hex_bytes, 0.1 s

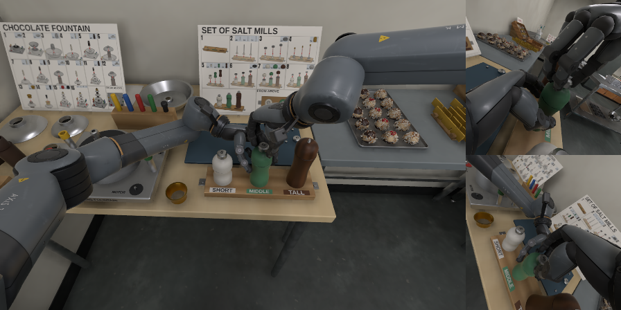R 71 373 357, 0 100 1, -54 -1 84, 31, tips 17 23 123, 26 71 124, 6 70 124, -13 40 67. L 73 447 365, 37 45 -82, -91 0 -41, 56, tips 17 -10 124, 27 -83 125, 6 -83 124, -13 -40 66. Base. Head 0 49. Camera 1394, 0 75 66, 100 0 0

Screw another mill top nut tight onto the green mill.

800800800800800800ACA8008008008008008008008008008008008008008008008008008006B5800800800800800800800800800800800800800800800800800
